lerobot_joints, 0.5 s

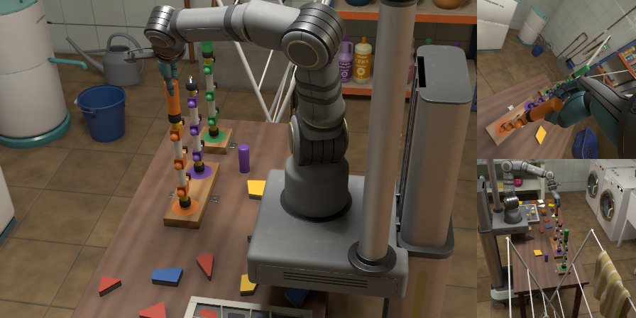R joints 74 -21 58 116 -17 58 69, 392 -125 369, 0 0 -100, 22 -98 0, 21, tips 11 23 104, 21 56 105, 6 57 105. Torso joints 588. Base. Camera -20 1079 1069, 18 -79 -58, -98 -19 -4
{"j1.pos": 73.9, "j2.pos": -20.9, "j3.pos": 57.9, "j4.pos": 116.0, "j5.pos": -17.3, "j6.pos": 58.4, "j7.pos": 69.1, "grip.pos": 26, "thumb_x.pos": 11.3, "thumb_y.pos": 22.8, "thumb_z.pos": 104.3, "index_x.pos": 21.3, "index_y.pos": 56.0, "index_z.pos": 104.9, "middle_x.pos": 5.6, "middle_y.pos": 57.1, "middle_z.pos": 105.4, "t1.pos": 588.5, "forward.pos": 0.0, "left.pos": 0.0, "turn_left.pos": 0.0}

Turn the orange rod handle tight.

{"j1.pos": 119.8, "j2.pos": -25.5, "j3.pos": 99.2, "j4.pos": 97.0, "j5.pos": -11.3, "j6.pos": 86.2, "j7.pos": 102.4, "grip.pos": 7, "thumb_x.pos": 15.1, "thumb_y.pos": 53.0, "thumb_z.pos": 91.8, "index_x.pos": 18.3, "index_y.pos": 41.0, "index_z.pos": 99.6, "middle_x.pos": 4.7, "middle_y.pos": 41.0, "middle_z.pos": 98.6, "t1.pos": 588.2, "forward.pos": 0.0, "left.pos": -0.2, "turn_left.pos": 0.0}
